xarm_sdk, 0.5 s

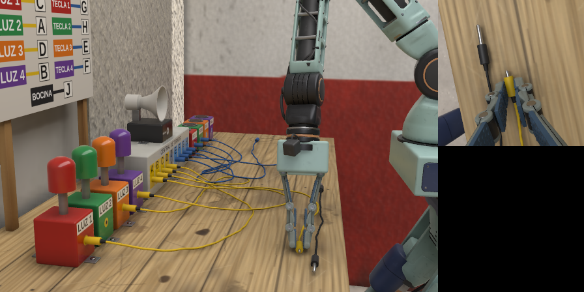R 315 223 826, -1 27 -96, 100 0 -1, 12. Base. Camera 348 1149 1205, 13 -97 -22, -99 -14 1
arm.set_servo_cartesian([315.0, 222.5, 825.9, -179.3, -15.4, 89.7])
arm.set_gripper_position(76)
base.move(0.0, 0.0, 0.0)

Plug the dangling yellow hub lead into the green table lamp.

arm.set_servo_cartesian([351.6, 224.9, 885.6, -179.6, -15.0, 74.8])
arm.set_gripper_position(0)
